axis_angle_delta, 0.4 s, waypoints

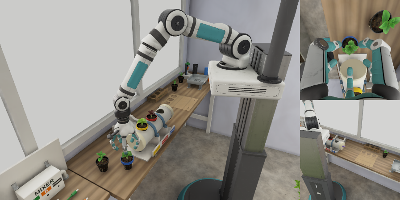R 559 300 147, -1 0 -100, 28 -96 0, 80, tips 0 -48 147, 45 -15 146, 28 39 147, -28 39 147, -45 -14 146. Base. Camera 252 1023 785, 21 -87 -44, -97 -22 -3

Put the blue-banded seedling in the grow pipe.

position: 0.1 0.3 -8.1; rotation: 0.14 -0.20 0.97 1.7; gripper: 8.0; thumb: 0.0 0.0 0.0; index: 0.0 0.0 0.0; middle: 0.0 0.0 0.0; ring: 0.0 0.0 0.0; little: 0.0 0.0 0.0
base: 0.0 0.0 0.0
